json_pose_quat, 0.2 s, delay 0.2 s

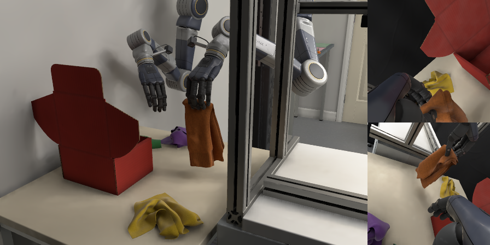R 436 -159 174, 0 0 -100, 57 82 0, 88, tips 15 -4 125, 21 99 126, 4 98 125, -13 99 122, -28 99 105. L 545 62 232, 8 -1 -100, -99 9 -8, 6, tips 16 -40 122, 21 -61 124, 4 -61 124, -12 -57 122, -28 -59 109. Base. Camera 1452 559 549, -81 -49 -34, -51 86 -3
{"right": {"position": [0.436, -0.159, 0.174], "rotation": [0.001, 0.301, 0.954, -0.001], "gripper": 0.088, "thumb": [0.015, -0.004, 0.125], "index": [0.021, 0.099, 0.126], "middle": [0.004, 0.098, 0.125], "ring": [-0.013, 0.099, 0.122], "little": [-0.028, 0.099, 0.105]}, "left": {"position": [0.545, 0.062, 0.232], "rotation": [0.027, -0.675, 0.737, -0.030], "gripper": 0.006, "thumb": [0.016, -0.040, 0.122], "index": [0.021, -0.061, 0.124], "middle": [0.004, -0.061, 0.124], "ring": [-0.012, -0.057, 0.122], "little": [-0.028, -0.059, 0.109]}, "base": [0.000, 0.000, 0.000]}

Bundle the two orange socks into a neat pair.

{"right": {"gripper": 0.087, "index": [0.021, 0.099, 0.125]}, "left": {"position": [0.544, 0.064, 0.216], "rotation": [0.029, -0.675, 0.737, -0.031], "gripper": 0.000, "thumb": [0.016, -0.043, 0.121], "index": [0.021, -0.057, 0.123], "middle": [0.004, -0.059, 0.124]}}
